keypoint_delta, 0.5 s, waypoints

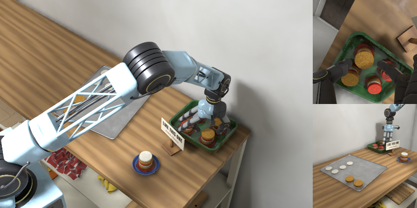R 235 1256 1119, -1 100 0, -99 -1 13, 65, tips 0 -46 175, 30 121 160, 0 43 178, -30 121 160. Base. Camera 2195, 1 70 71, 100 -1 0

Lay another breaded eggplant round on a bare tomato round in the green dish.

R370474651503500512493499486t500499500i500504497m500500500r500504496 B500500500
